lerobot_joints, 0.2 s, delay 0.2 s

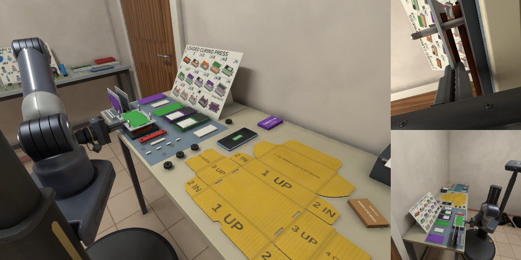R joints -23 64 137 -97 93 -69, 328 -127 42, 51 -86 0, 0 0 -100, 3. Torso joints 455. Base. Camera -473 -384 445, 86 -5 -51, -10 -99 -7
{"j1.pos": -22.7, "j2.pos": 64.3, "j3.pos": 136.5, "j4.pos": -97.3, "j5.pos": 92.9, "j6.pos": -69.1, "grip.pos": 3, "t1.pos": 455.5, "forward.pos": 0.0, "left.pos": 0.0, "turn_left.pos": 0.0}

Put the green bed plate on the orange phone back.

{"j1.pos": -22.7, "j2.pos": 68.3, "j3.pos": 134.9, "j4.pos": -97.1, "j5.pos": 93.4, "j6.pos": -66.8, "grip.pos": 0, "t1.pos": 455.6, "forward.pos": 0.0, "left.pos": -0.1, "turn_left.pos": 0.0}
